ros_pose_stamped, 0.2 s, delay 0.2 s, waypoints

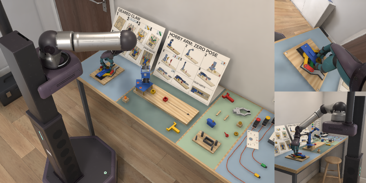R 432 76 52, 0 0 -100, -34 94 0, 23, tips 15 28 124, 24 66 126, 6 66 125, -10 40 66, -21 39 59. Base. Camera -442 -1038 1248, 50 49 -72, 68 -74 -3
pose: {position: {x: 0.4315, y: 0.0765, z: 0.0521}, orientation: {x: 0.171, y: -0.985, z: -0.001, w: 0.001}}
gripper: {position: 0.0234}
thumb: {thumb_x: 0.0150, thumb_y: 0.0277, thumb_z: 0.1243}
index: {index_x: 0.0240, index_y: 0.0657, index_z: 0.1257}
middle: {middle_x: 0.0061, middle_y: 0.0664, middle_z: 0.1250}
ring: {ring_x: -0.0099, ring_y: 0.0403, ring_z: 0.0660}
little: {little_x: -0.0211, little_y: 0.0390, little_z: 0.0595}
base: {forward: 0.0000, left: 0.0000, turn_left: 0.000}

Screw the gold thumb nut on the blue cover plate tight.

pose: {position: {x: 0.4315, y: 0.0764, z: 0.0528}, orientation: {x: 0.166, y: -0.986, z: -0.001, w: 0.002}}
gripper: {position: 0.0157}
thumb: {thumb_x: 0.0150, thumb_y: 0.0290, thumb_z: 0.1245}
index: {index_x: 0.0235, index_y: 0.0642, index_z: 0.1253}
middle: {middle_x: 0.0060, middle_y: 0.0584, middle_z: 0.1251}
ring: {ring_x: -0.0100, ring_y: 0.0403, ring_z: 0.0654}
little: {little_x: -0.0208, little_y: 0.0389, little_z: 0.0595}
